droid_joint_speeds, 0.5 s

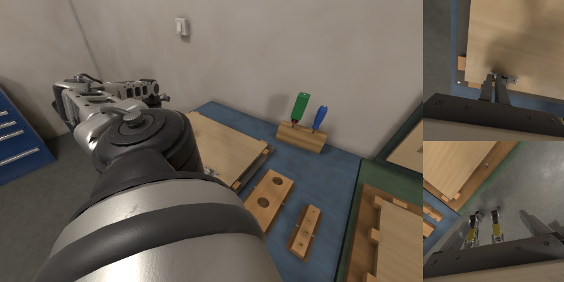R joints 100 47 -85 118 -78 98 -108, 369 -162 1049, 0 0 -100, 0 -100 0, 110. L joints 99 122 -113 63 93 -74 -28, 33 732 856, 0 0 -100, 53 -85 0, 8. Torso joints 420. Base. Head 72 39. Camera 66 82 1304, 24 74 -63, 95 -31 0

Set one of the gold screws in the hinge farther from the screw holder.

[0.00, 0.00, 0.00, 0.00, 0.00, 0.00, 0.00, 0.00, 0.03, -0.01, -0.06, -0.02, 0.01, 0.03, 0.00, 1.00, 0.000, 0.000, 0.000, 0.000, 0.00, 0.00]
